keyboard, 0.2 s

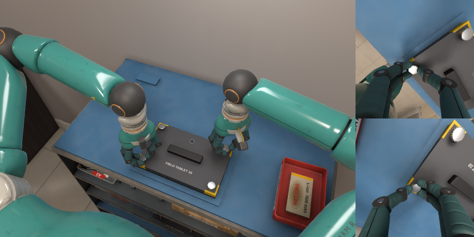R 113 648 398, -1 100 0, -97 -1 -23, 8, tips 0 -13 145, 12 13 147, -12 13 146. L -115 648 375, 0 100 1, 89 -1 45, 9, tips 0 13 145, 12 -13 147, -12 -13 147. Base. Camera 700, -3 79 61, 100 4 0

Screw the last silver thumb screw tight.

R> d1 s1 e25 x8 L> s1 e25 x9 thumb 0 1 0 index 0 1 0 middle 0 -1 0
